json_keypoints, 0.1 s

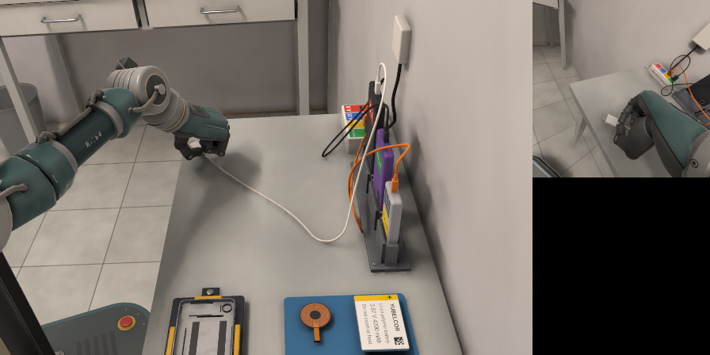R 374 -96 12, -4 17 -99, 98 22 0, 0, tips 17 37 107, 19 51 108, 7 45 64, -10 42 57, -22 41 52. Base. Camera 253 -896 597, 22 75 -63, 94 -33 -6
{"arm": {"points": [378.9, -115.9, 130.4, 364.3, -98.0, 12.2, 383.8, -93.7, 12.2], "thumb": [17.4, 37.3, 106.6], "index": [19.3, 51.3, 108.2], "middle": [6.7, 44.9, 64.4], "ring": [-10.1, 42.4, 57.1], "little": [-21.6, 41.0, 52.4]}, "base": [0.0, 0.0, 0.000]}

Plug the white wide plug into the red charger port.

{"arm": {"points": [381.3, -113.3, 139.5, 369.3, -97.6, 20.7, 389.2, -93.0, 21.0], "thumb": [17.6, 42.5, 104.2], "index": [20.3, 46.3, 105.2], "middle": [6.7, 43.9, 66.4], "ring": [-10.1, 42.4, 58.0], "little": [-21.4, 40.7, 52.9]}}
